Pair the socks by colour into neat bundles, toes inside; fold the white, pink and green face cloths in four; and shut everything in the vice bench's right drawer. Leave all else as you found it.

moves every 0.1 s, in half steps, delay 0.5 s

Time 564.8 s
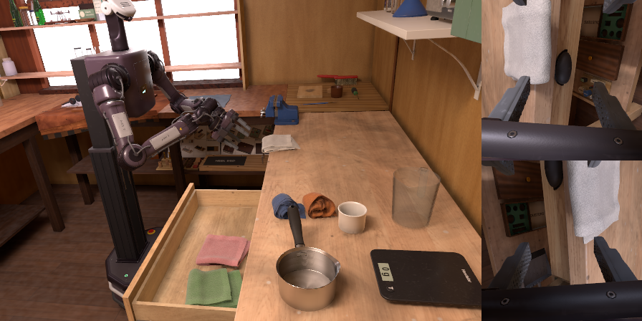C525 R494649622577564501564424490071e387633561 L497650644573563474437577510070e410630733

R501502502499500498500 L503502501499500498500
R506506500499500496504 L506504500499500496505
R514512497500500494500 L514508497500500494500
R522516496499500492508 L524514496499500492508
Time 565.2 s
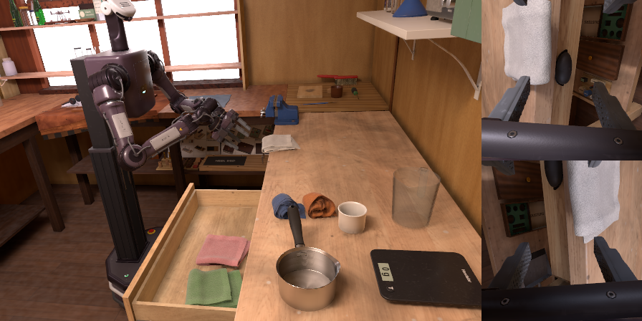C525 R494649621577564502564424490071e387632561 L497650643573563474437577511070e410630733

R528520496498500490500 L530518495498500490500
R533522497498500488500 L535518496498498490510
R535520498498500490500 L537516495499498492500
R535518498499500492500 L536516493497500492500
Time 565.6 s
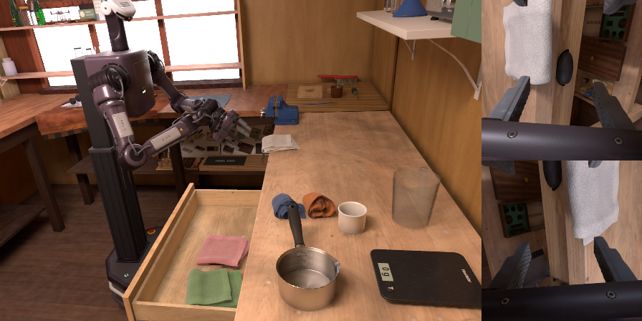C525 R496651621578562501562422490074e388632561 L499652643574561474439578510070e411629734

R537516495500500494500 L537516495498500494500
R537514495 L538514494499500496500
R538512494499500498500 L538510494
R538510494499500498500 L539510496501500497500
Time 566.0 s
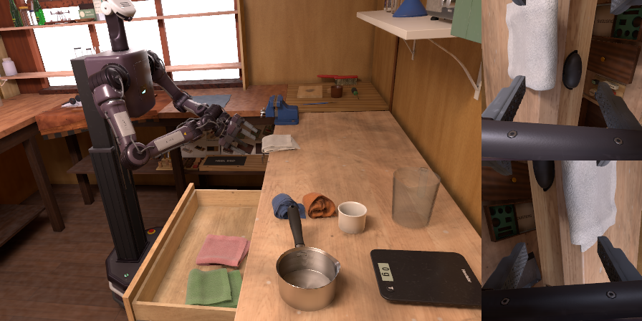C525 R504656621583556500556417491079e391631561 L507656642579556474444583509080e415628732

R538506494 L539506496
R538502494 L538502494
R535498496 L537500495
R531498497 L531498497
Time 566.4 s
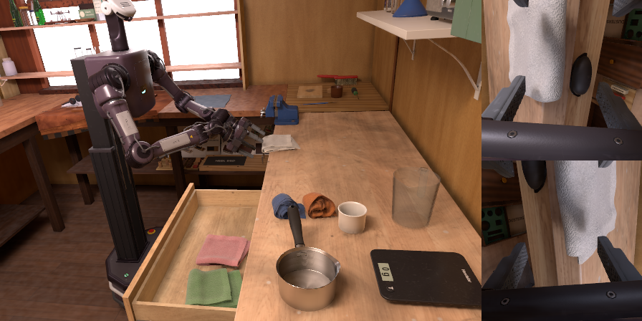C525 R511659619584554500553416491079e394631564 L515659641580553473447584508080e417628729

R523498498 L520498497
R510498498 L510498498
R502496499 L502498499
hold
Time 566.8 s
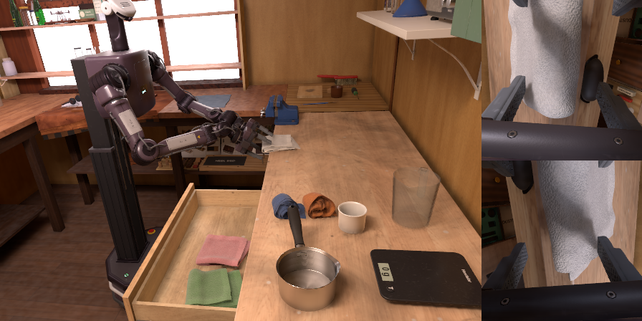C525 R521661618585553500553416492079e398631567 L525661640581553474448585508080e421628724

R497498499499500498500
hold
hold
R500500500502498499492 L499498498499502498490
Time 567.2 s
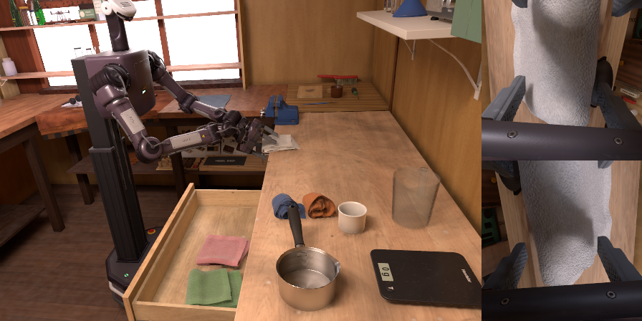C525 R525661618585553500553416492079e402630570 L529661639581553474447585508080e424627721

R499500498502498499483 L499498496497502499481
R497498497 L497496499
R496494499500500500474 L496496499500500500472
R494492500 L494494500
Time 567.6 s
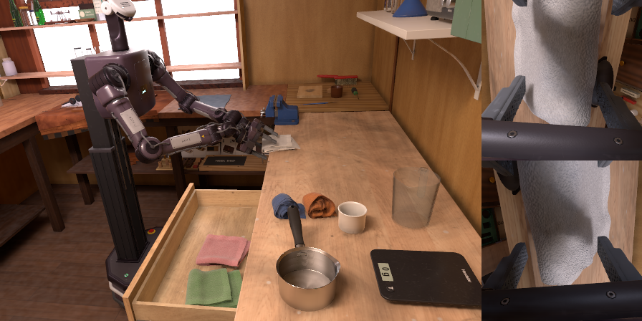C525 R525661618585553500552415492079e402630570 L529661639581553474447585508080e424627721

R494490500500500500485 L492492501500500500483
R494490500 L492490501
R492492501500500500490 L494490500500500500490
R492492501 L494490502
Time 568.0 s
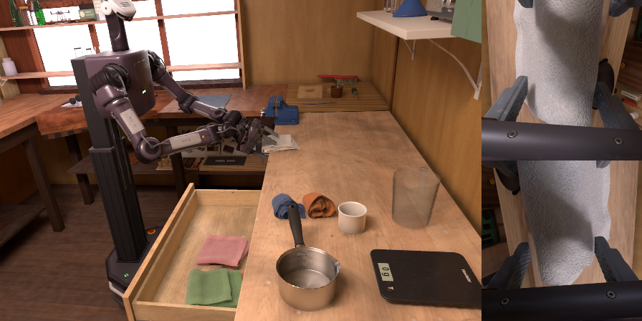C525 R525660617585552501552415492058e401630569 L529660639581552472448585508060e423627721

R494492500500500500493 L494490502500500500492
R494492500 L494492500
R494492500500500500491 L494492500500500500490
R496492499 L496492499500500500490
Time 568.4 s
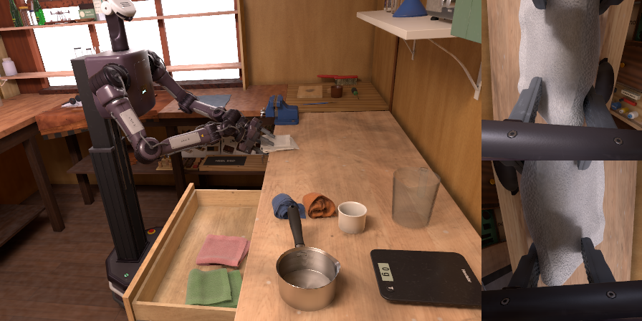C525 R524659618585552501552415491033e401630569 L528659639581552472448585508033e423627722

R498494501500500500491 L498494501500500500490
R500494500 L498494501
hold
hold
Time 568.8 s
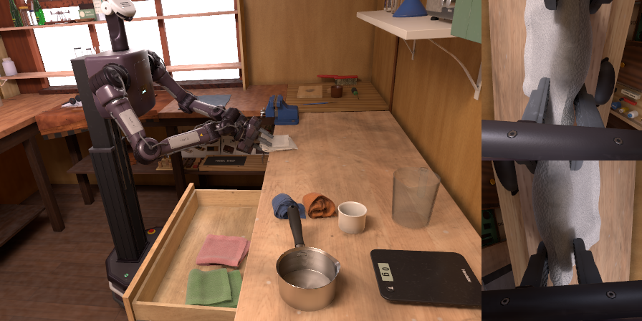C525 R523657618585552501552415491018e400630568 L527657639581552472448585508021e423627723

R498498501500500500494 L500498500502500499491
hold
R497500499500500500495
R497500499499500498495
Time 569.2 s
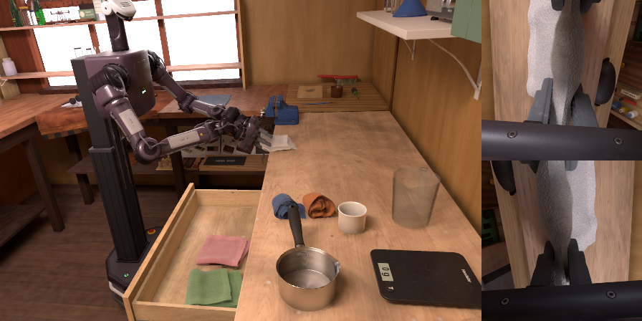C525 R523656618585553501552415491012e400630568 L527656639581552472448585508019e423627723

R497498499499500498495
hold
R498498501
hold
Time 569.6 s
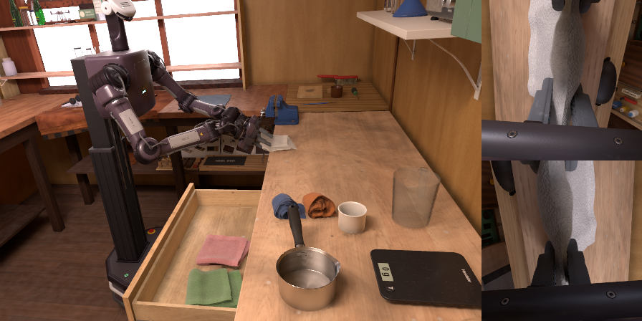C525 R523656618585553501553415491011e400630568 L527656639581552473448585508018e423627723

hold
R497494499 L496492501
R497486499501500502500 L496486501500500500500
R496476499499502504500 L496476499501500502500
R494466500 L494466500501498504500
R492458501499500504500 L492458501502498506500
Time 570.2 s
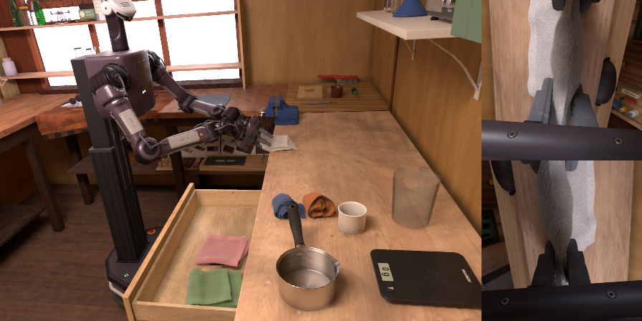C525 R523656618585552501552415492011e400630568 L527656639581552473448585508018e423627723

R489454500500500506500 L490454502500500506500
R487452500501500508500 L487452500500500506500
R487452500501500508500 L485454501501500508500
R484452504501500508500 L484454502502500510500
